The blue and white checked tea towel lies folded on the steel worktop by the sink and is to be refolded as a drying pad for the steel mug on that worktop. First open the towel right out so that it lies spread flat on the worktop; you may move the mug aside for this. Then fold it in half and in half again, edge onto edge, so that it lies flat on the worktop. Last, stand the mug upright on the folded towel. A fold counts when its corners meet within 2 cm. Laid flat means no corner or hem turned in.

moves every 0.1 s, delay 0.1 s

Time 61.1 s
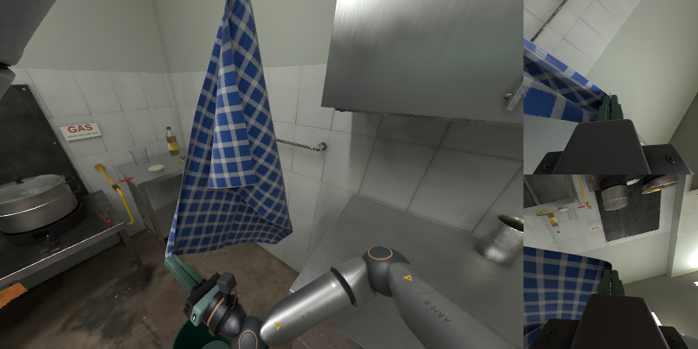C528 R447593317418483555451472417002e561583305 L485458371534496594435427520002e429510280 E495528

R507504488 L497502506
hold
hold
hold
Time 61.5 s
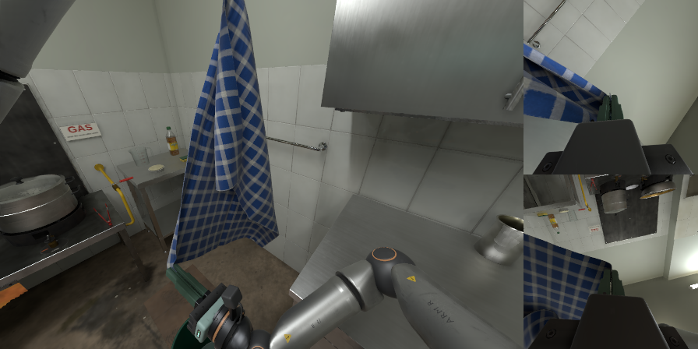C528 R450594313417484554451474417002e564584304 L483459373536496593433429523002e428513282 E495528

hold
hold
hold
hold
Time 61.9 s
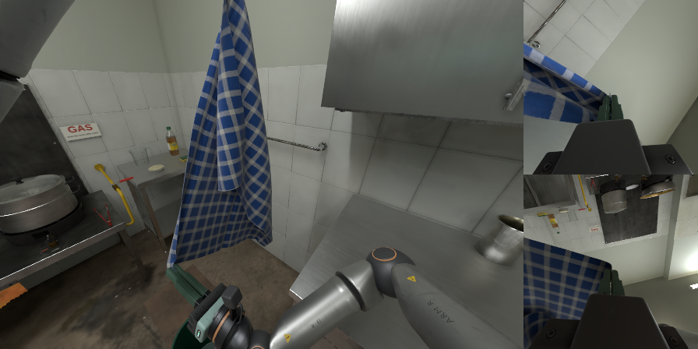C528 R450594313417484554451474417002e564584304 L484459373536496593433429523002e428513282 E495528

hold
hold
hold
hold
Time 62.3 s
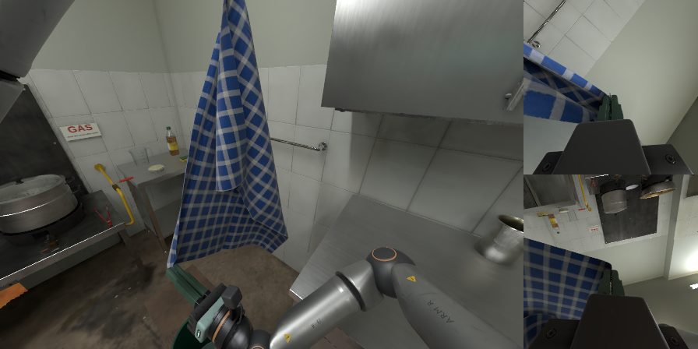C528 R450594313417484554451474417002e564584304 L484459373536496593433429523002e428513282 E495528

hold
hold
hold
hold
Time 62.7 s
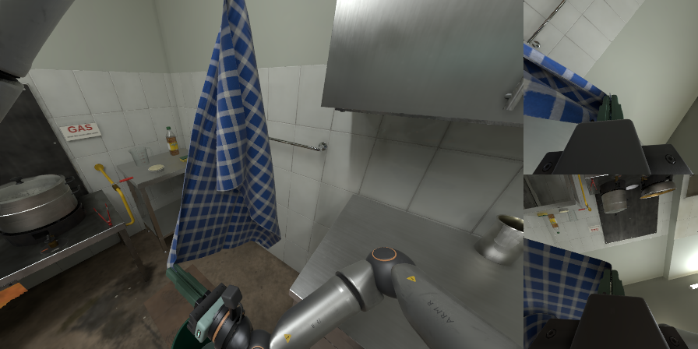C528 R450594313417484554451474417002e564584304 L484459373536496593433429523002e428513282 E495528

hold
hold
hold
hold
